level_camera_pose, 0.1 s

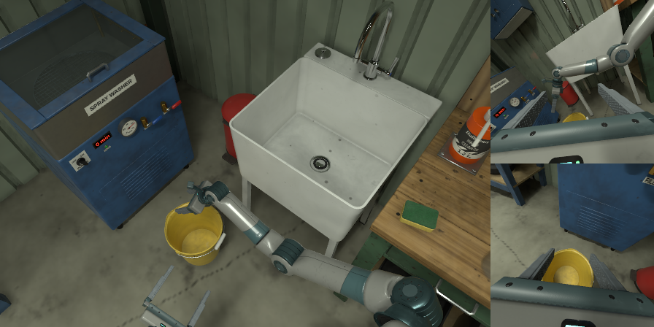R -295 1361 730, -62 74 27, 40 0 91, 89. L -212 1158 335, 42 18 89, 81 38 -45, 128. Camera 1891, -2 83 56, 100 3 0
R426840433438574527540500591089 L447790334542518589581538455128

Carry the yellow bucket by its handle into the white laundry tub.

R429843431438574527540500591114
